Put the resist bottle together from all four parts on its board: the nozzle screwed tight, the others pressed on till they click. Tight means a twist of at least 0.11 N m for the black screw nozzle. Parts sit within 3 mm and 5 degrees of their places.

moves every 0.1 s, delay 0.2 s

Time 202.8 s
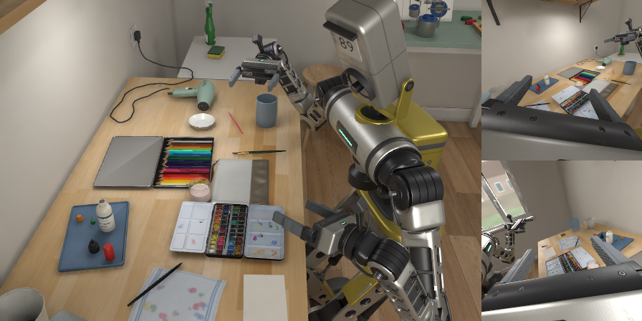C537 R507657552463507407407506537110e568713599 L523663426428507569567534566110e599721395

B522499442
B519499450
B516499457
B512500466
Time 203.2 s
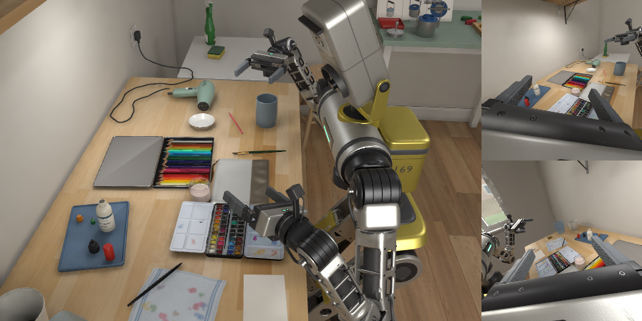C537 R509657566446507416416506554110e578713600 L501663440443507582578534552110e569721394

R500500499 L501500499 B509500475
B506500484
R499500499 L501500499 B503500492
hold
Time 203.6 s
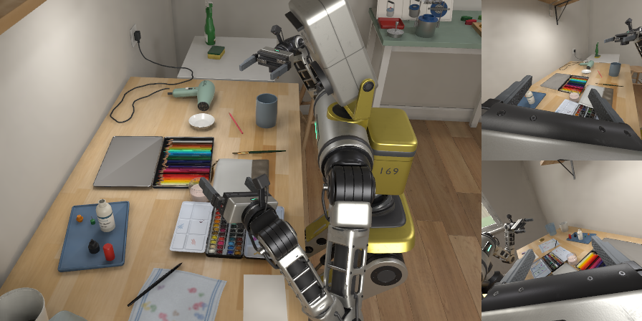C537 R512657573438507422422506563110e584713600 L490663449452507588583534543110e553721396

hold
hold
hold
R490502491 L492498503499499499497
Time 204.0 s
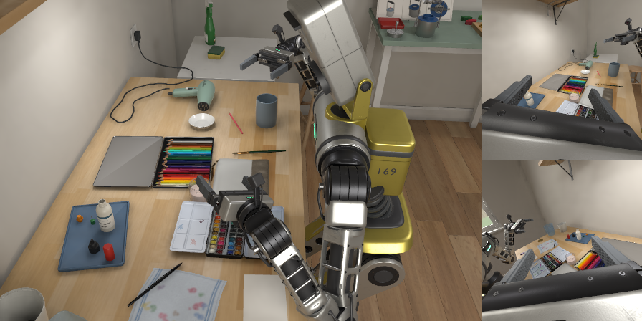C537 R512657574437507423423506564110e585713600 L489663450453507588584534542110e551721397

R478503481501501499494 L482496506499498497490
R468506473502502498500 L471496508498496495500
R462508468503502499496 L464496510498494494493
R459511465503502499500 L460498511498494493500
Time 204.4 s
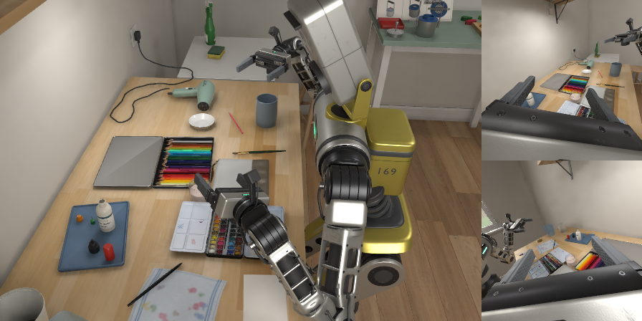C537 R507658570436508423424506564103e584712601 L486662451452508588584533543100e549719394

R458513464502503498496 L458501511498494493493e470478489
R459515464502503498500 L458506511498493493500e471482495
R460517465502503499497 L458510510498493493494
R461520468502503499500e468478514 L460514509498493494500
